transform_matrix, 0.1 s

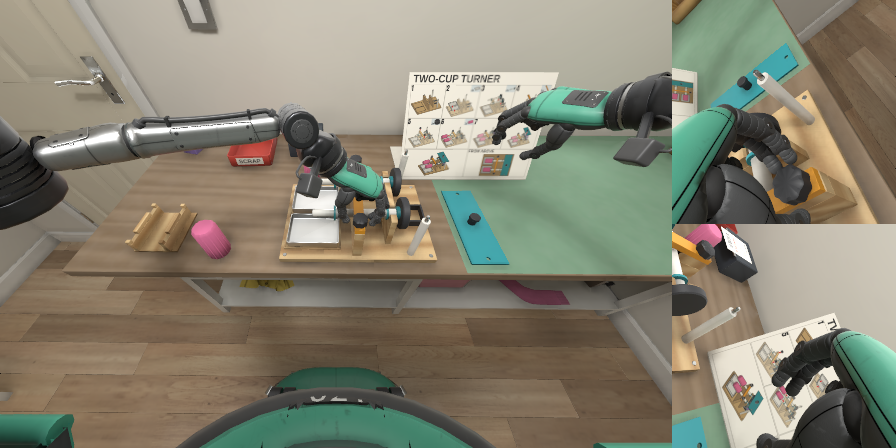R 521 -352 243, 41 -6 -91, 67 69 26, 41, tips 15 19 124, 24 75 126, 6 75 126, -10 40 66, -22 39 60. L 423 -49 135, 0 0 -100, -4 100 0, 38, tips 14 -20 124, 24 -73 126, 6 -73 126, -10 -40 66, -21 -39 59. Base. Head 0 46. Camera 123 1 494, 62 0 -78, 0 -100 0
right matrix: -0.614 0.675 0.410 0.521 0.719 0.692 -0.064 -0.352 -0.327 0.255 -0.910 0.243; gripper: 0.041; thumb: 0.015 0.019 0.124; index: 0.024 0.075 0.126; middle: 0.006 0.075 0.126; ring: -0.010 0.040 0.066; little: -0.022 0.039 0.060
left matrix: -0.999 -0.036 0.001 0.423 -0.036 0.999 -0.002 -0.049 -0.001 -0.002 -1.000 0.135; gripper: 0.038; thumb: 0.014 -0.020 0.124; index: 0.024 -0.073 0.126; middle: 0.006 -0.073 0.126; ring: -0.010 -0.040 0.066; little: -0.021 -0.039 0.059
base: 0.000 0.000 0.000
head: 0.000 0.800

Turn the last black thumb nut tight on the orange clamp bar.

right matrix: -0.614 0.675 0.409 0.521 0.719 0.692 -0.064 -0.353 -0.327 0.255 -0.910 0.243; index: 0.024 0.074 0.125; little: -0.021 0.039 0.060
left matrix: -0.912 -0.410 -0.002 0.423 -0.410 0.912 -0.004 -0.050 0.004 -0.003 -1.000 0.135
